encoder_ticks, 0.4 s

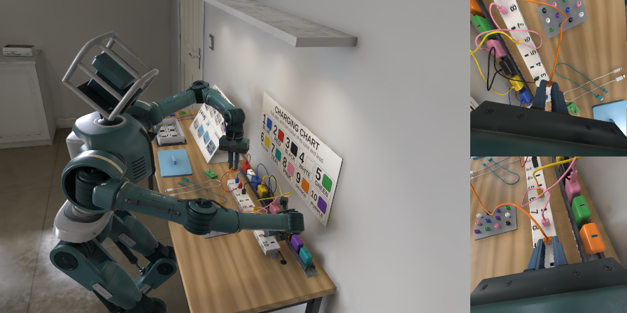R joints 81 10 -98 30 -42 81 -99, 584 -45 52, -25 64 -73, 94 35 -1, 16. L joints 107 47 -99 109 -79 86 -43, 436 175 179, 4 -5 -100, -97 25 -5, 11. Torso joints 307. Base. Camera 440 -1056 910, 0 87 -49, 100 4 6
2965,2160,928,2389,1573,2970,923,16,3262,2578,926,3289,1154,3027,1560,11,307,0,0,2048

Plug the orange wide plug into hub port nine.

2960,2159,928,2386,1571,2968,918,0,3262,2577,926,3288,1154,3027,1559,0,306,0,0,2048
